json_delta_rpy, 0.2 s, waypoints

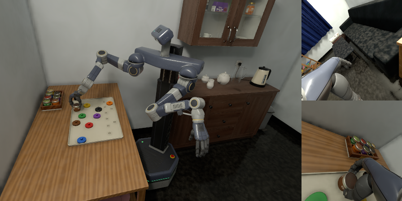R 435 -515 57, 0 0 -100, 23 -97 0, 46, tips 15 14 125, 24 75 126, 6 75 126, -10 40 66, -21 39 60. L 421 415 146, 0 -1 -100, -77 -64 0, 96, tips 15 12 123, 21 -106 124, 4 -106 125, -13 -107 122, -28 -104 102. Base. Camera 1164 498 817, -77 -39 -50, -50 86 9

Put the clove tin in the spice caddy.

{"right": {"position": {"x": 0.0, "y": -0.2, "z": 0.4}, "grip": 0.32, "thumb": {"thumb_x": 1.0, "thumb_y": 6.9, "thumb_z": -1.0}, "index": {"index_x": -1.0, "index_y": -2.6, "index_z": -0.9}, "middle": {"middle_x": 0.0, "middle_y": -3.5, "middle_z": -0.9}, "ring": {"ring_x": 0.0, "ring_y": 0.0, "ring_z": 0.1}, "little": {"little_x": 0.0, "little_y": 0.0, "little_z": -1.0}}, "left": {"position": {"x": 0.2, "y": 0.0, "z": 0.0}}}
